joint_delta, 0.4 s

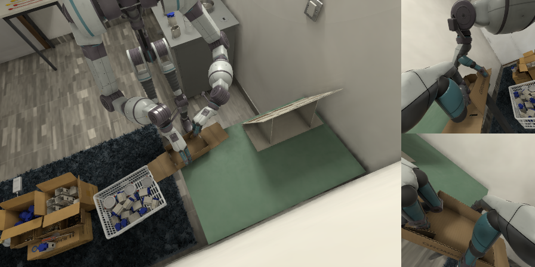R joints 30 13 -31 113 1 -82 28, 621 -21 809, 0 0 -100, 99 13 1, 119, tips 12 -14 149, 30 136 150, 8 135 151. L joints 14 30 -16 112 75 -42 -50, 562 81 813, 30 -45 -84, -47 70 -54, 0, tips 30 -54 100, 26 -60 154, 8 -54 93. Torso joints 515. Base. Camera 1081 0 1820, -45 9 -89, 36 93 -9

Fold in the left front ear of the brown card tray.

R498498500498495501504495t507508502i498487504m499494501 L504525522537517485530500t501499500i499497501m500500500 B500500500
